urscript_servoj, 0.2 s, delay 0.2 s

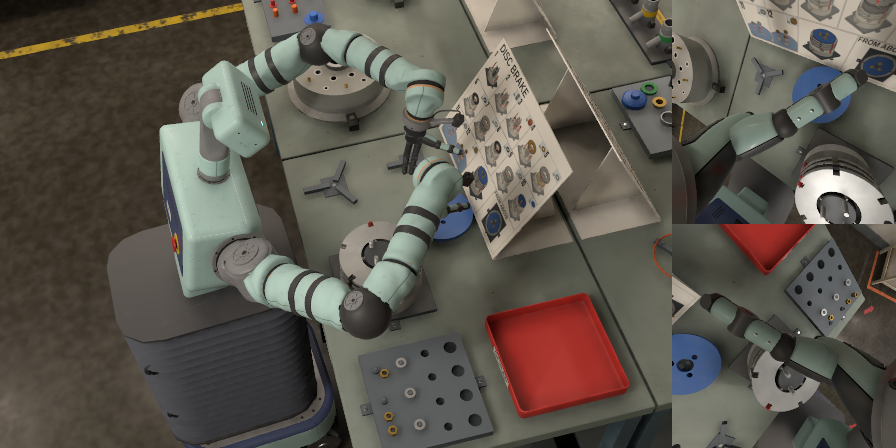R joints 117 84 -81 105 -92 121 -70, 441 -213 1090, -2 72 -69, -28 -67 -69, 69, tips 101 3 42, 18 84 106, 3 85 107. L joints 130 27 -90 62 -84 119 -87, 477 -87 1090, -39 -61 -69, -10 -71 69, 69, tips 101 -4 42, 20 -86 105, 5 -85 106. Torso joints 181. Base. Camera 66 -1219 2545, 12 58 -80, 95 -29 -7
servoj([2.0433, 1.4577, -1.4087, 1.8379, -1.6051, 2.1188, -1.2143]) # right
rq_move(37) # right
set_thumb([0.101, 0.003, 0.042]) # right
set_index([0.018, 0.084, 0.106]) # right
set_middle([0.003, 0.085, 0.107]) # right
servoj([2.2644, 0.4684, -1.5635, 1.0831, -1.4742, 2.0691, -1.5257]) # left
rq_move(35) # left
set_thumb([0.101, -0.004, 0.042]) # left
set_index([0.020, -0.086, 0.105]) # left
set_middle([0.005, -0.085, 0.106]) # left
set_torso([0.181])
set_base([0.000, 0.000, 0.0000])

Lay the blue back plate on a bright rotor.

servoj([1.9766, 1.1605, -1.4521, 1.5391, -1.6678, 2.0467, -1.3506]) # right
rq_move(38) # right
set_thumb([0.100, 0.003, 0.043]) # right
set_middle([0.003, 0.086, 0.107]) # right
servoj([2.1685, 0.4900, -1.6245, 0.9783, -1.5080, 2.0318, -1.5546]) # left
set_base([0.000, 0.000, 0.0002])
